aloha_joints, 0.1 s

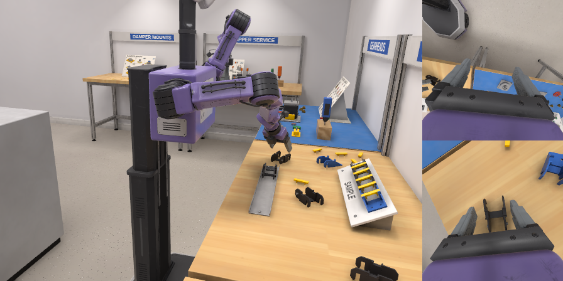R joints 102 -4 63 96 52 37 49, 421 221 68, 29 58 -77, 89 -45 0, 75. L joints 154 6 -102 110 53 -85 -88, 78 614 304, 0 0 -100, 0 100 0, 94. Torso joints 740. Base. Camera 425 -1237 537, -21 93 -30, 97 22 2
[2.683, 0.109, -1.775, 1.923, 0.928, -1.485, -1.537, 1.00, 1.782, -0.075, 1.098, 1.667, 0.916, 0.639, 0.864, 0.80, 0.740, 0.000, 0.000, 0.000]

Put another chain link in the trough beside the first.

[2.684, 0.112, -1.774, 1.921, 0.928, -1.486, -1.536, 1.00, 1.775, -0.083, 1.098, 1.659, 0.904, 0.646, 0.873, 0.80, 0.740, 0.000, 0.000, 0.000]
